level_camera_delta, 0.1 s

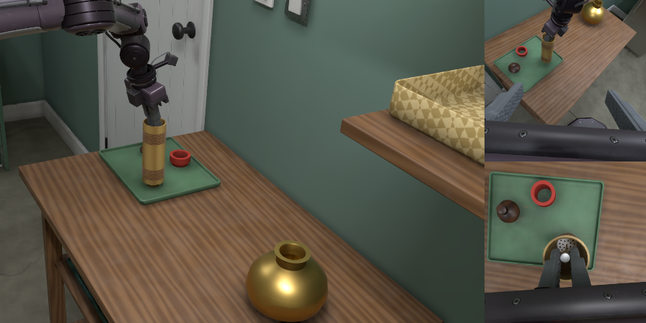R -161 647 1354, 21 96 20, 69 0 -72, 12. L -504 369 1421, 66 68 -31, -31 -13 -94, 110. Base. Camera 837, 5 48 88, 100 -10 0

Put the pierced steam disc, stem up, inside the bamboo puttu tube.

R500510500500500500488 L500500500500500500500 B500500500
